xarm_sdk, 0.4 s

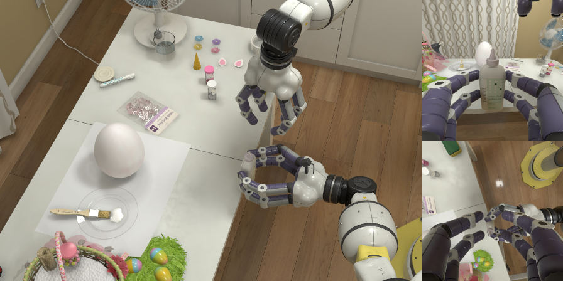R 776 95 283, 2 0 -100, -92 39 -2, 46, tips 29 -36 234, 29 36 235, -29 35 235, -29 -35 234. L 816 166 106, 97 -19 -13, -20 -98 0, 56, tips 30 40 234, 29 -42 234, -29 -42 234, -29 41 234. Camera 700 1245 1670, 13 -59 -79, -98 -18 -3
right.set_servo_cartesian([776.3, 95.0, 283.1, -178.8, 0.7, -112.6])
right.set_gripper_position(193)
right.move_thumb(29.4, -35.6, 234.5)
right.move_index(29.5, 35.9, 234.9)
right.move_middle(-29.5, 35.4, 234.5)
right.move_ring(-29.5, -35.0, 234.0)
left.set_servo_cartesian([816.2, 166.5, 106.0, 179.1, -82.3, -10.4])
left.set_gripper_position(238)
left.move_thumb(29.5, 40.1, 233.8)
left.move_index(29.5, -41.9, 234.5)
left.move_middle(-29.5, -42.2, 234.0)
left.move_ring(-29.5, 40.7, 233.7)

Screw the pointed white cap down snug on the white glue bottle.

right.set_servo_cartesian([744.4, 31.5, 288.5, -180.1, 0.2, -112.6])
right.set_gripper_position(194)
right.move_index(29.5, 35.6, 235.0)
right.move_middle(-29.5, 35.2, 234.0)
right.move_ring(-29.5, -35.4, 234.1)
left.set_servo_cartesian([866.4, 245.1, 109.3, 178.3, -82.3, -8.4])
left.set_gripper_position(176)
left.move_thumb(29.5, 14.0, 225.1)
left.move_index(29.5, -2.2, 220.6)
left.move_middle(-29.5, -2.4, 219.1)
left.move_ring(-29.5, 4.6, 221.6)
